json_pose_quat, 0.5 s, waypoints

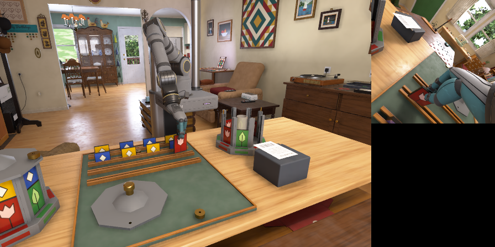R 530 -187 92, 0 0 -100, 100 -2 0, 1, tips 12 30 104, 18 42 105, 4 45 104. Base. Camera 1210 -458 381, -87 37 -32, 40 92 -2
{"arm": {"position": [0.530, -0.187, 0.092], "rotation": [0.000, -0.716, -0.698, 0.001], "gripper": 0.001, "thumb": [0.012, 0.030, 0.104], "index": [0.018, 0.042, 0.105], "middle": [0.004, 0.045, 0.104]}, "base": [0.000, 0.000, 0.000]}

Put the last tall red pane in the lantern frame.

{"arm": {"position": [0.543, -0.131, 0.192], "rotation": [-0.006, -0.703, -0.711, -0.004], "gripper": 0.000, "thumb": [0.014, 0.043, 0.100], "index": [0.017, 0.037, 0.102], "middle": [0.003, 0.043, 0.103]}}
